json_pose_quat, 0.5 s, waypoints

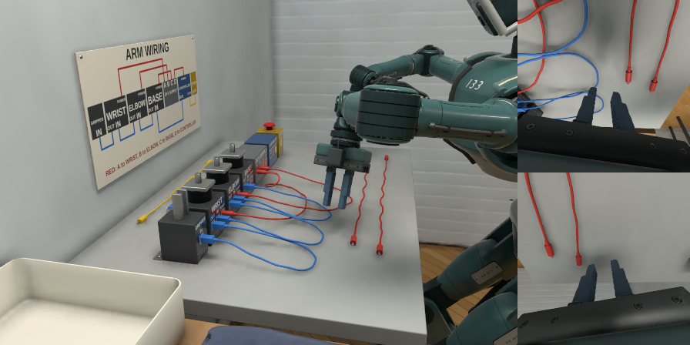R 395 -351 85, 11 -32 -94, 95 31 0, 24. L 392 196 84, 12 33 -94, -95 32 0, 24. Base. Camera 289 1117 483, 27 -90 -34, -96 -27 -3
{"right": {"position": [0.395, -0.351, 0.085], "rotation": [0.142, 0.577, 0.798, -0.101], "gripper": 0.024}, "left": {"position": [0.392, 0.196, 0.084], "rotation": [0.146, -0.573, 0.800, 0.102], "gripper": 0.024}, "base": [0.000, 0.000, 0.000]}

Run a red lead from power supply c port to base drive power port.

{"right": {"position": [0.351, -0.401, 0.057], "rotation": [0.125, 0.693, 0.700, -0.122]}, "left": {"position": [0.349, 0.211, 0.057], "rotation": [0.124, -0.694, 0.698, 0.125]}}
